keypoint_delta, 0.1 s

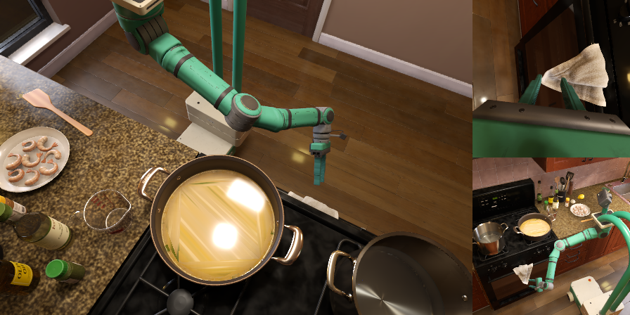R 382 1098 487, 2 62 -78, -55 -65 -52, 50. Camera 1900, 2 88 48, 100 -2 0

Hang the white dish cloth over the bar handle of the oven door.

R504488522498500500498500501
